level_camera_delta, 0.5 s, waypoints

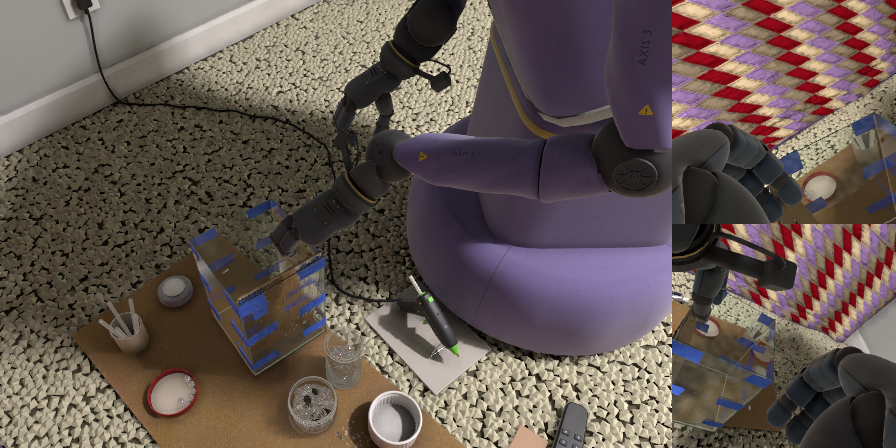R 49 576 689, 1 100 -1, -98 0 -22, 28, tips 17 18 106, 26 62 107, 7 62 107. L -53 644 520, -26 95 17, 76 9 64, 24, tips 17 -20 106, 26 -60 107, 7 -60 107. Camera 942, 0 76 65, 100 0 0

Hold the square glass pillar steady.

R424526469495471513489t500510498i500492498m500495499 L493515430525504516485t501496500i500504500m500504500
